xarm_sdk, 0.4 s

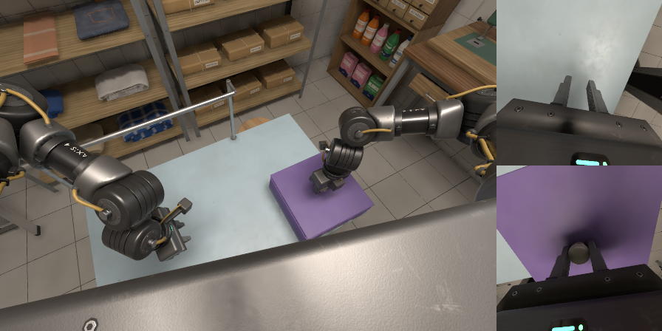R 370 -319 106, 0 -1 -100, 23 -97 1, 33. L 296 128 182, 21 -20 -96, -94 -31 -14, 30. Base. Head -12 60. Camera 115 -14 797, 49 -10 -87, -21 -98 0
right.set_servo_cartesian([370.4, -318.9, 105.6, 179.5, 0.0, 13.1])
right.set_gripper_position(256)
left.set_servo_cartesian([296.2, 127.8, 181.9, -171.8, -14.8, -73.9])
left.set_gripper_position(233)
base.move(0.0, 0.0, 0.0)
head.move(-12.0, 60.0)

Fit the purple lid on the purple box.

right.set_servo_cartesian([372.3, -322.6, 103.4, 180.7, -0.1, 13.2])
right.set_gripper_position(179)
left.set_servo_cartesian([296.5, 127.6, 181.8, -171.8, -14.8, -73.9])
head.move(-12.1, 59.9)
